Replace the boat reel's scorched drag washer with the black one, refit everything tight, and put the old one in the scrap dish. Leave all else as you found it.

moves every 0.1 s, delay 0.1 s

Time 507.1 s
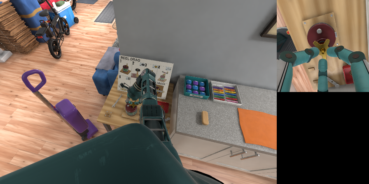C554 R491683364488599507571504570018t500483652i515509652m485509653e511610309 E566554

R499499499510442495500
R500500499509442494500
R499499499508442494500
R499500499508442493500
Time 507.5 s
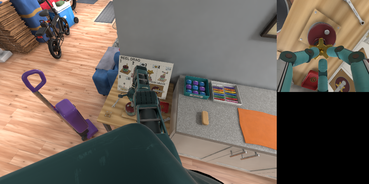C554 R491683364487599510508491599018t500483652i515509652m485509653e506602313 E566554

R499501500507442493500
R500501500505442493500
R500501501504442494500
R499501500503442495500
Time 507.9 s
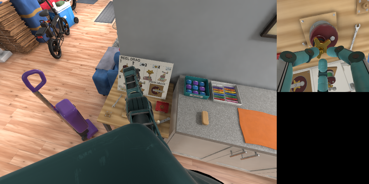C554 R491683364487599508425485565018t500483652i515509652m485509653e498612306 E566554

R499501501503441496500
R500501501502441496500
R500501500503441497500
R500501499503443499500
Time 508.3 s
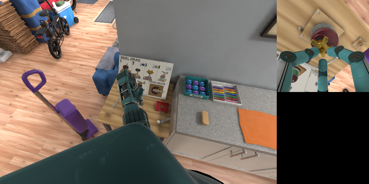C554 R491683364489599500401489488018t500483652i515509652m485509653e497623297 E566554

R501501499504451500500
R501501500504462500500
R500502500503478500500
R500503500
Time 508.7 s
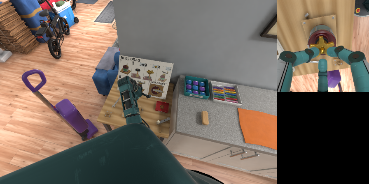C554 R491684364490599498428491431018t500483652i515509652m485509653e500630289 E566554

hold
hold
hold
hold
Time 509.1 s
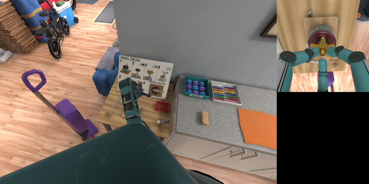C554 R491684364490599498430492430018t500483652i515509652m485509653e500631289 E566554

Rt500505500i496497500m505497500
R500499499
Rt500505500i496497500m505497500
Rt500505500i495497500m506497499
Rt500505500i495497500m505497500
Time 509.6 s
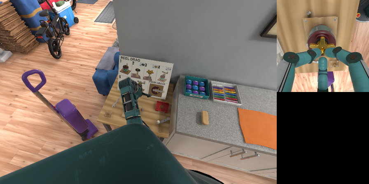C554 R491684364490599498429492430008t500488653i511507653m490506653e500631288 E566554

Rt500505500i495497500m505497500
Rt500505500i495497500m504498500
Rt500503499i497498498m504498498
Rt500505497i493496495m507496495
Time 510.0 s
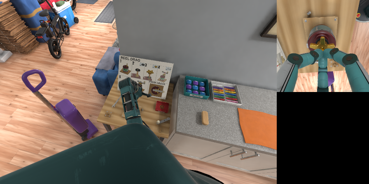C554 R491684364490599499429492430000t500492653i507504654m494504654e500631289 E566554

Rt500505496
R500501499499507500500t500506497i493496496m508495496
R500501499497520500500
R500501500496535500500
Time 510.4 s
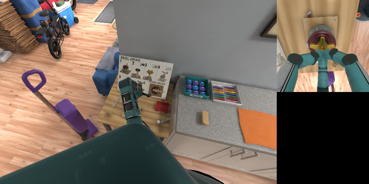C554 R491684364490599499427491432000t500494652i506503652m495503652e500630289 E566554

R500501499496548501500
R500501499497555501500
R500501499498558502500
R500501499499559503500
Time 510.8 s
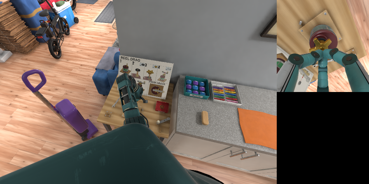C554 R491684364488599502401488497000t500494652i507504653m495503653e497620300 E566554

R500501499498559504500
R500501499497559505500
R500501499496558507500
R500501499494558508500
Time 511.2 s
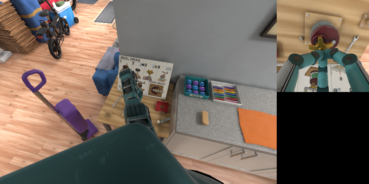C554 R491684364488599511432484571000t500494652i507504653m495503653e499611308 E566554

R500501499493558508500
R500501500492558508500
R500502500491557507500
R499501500490558507500
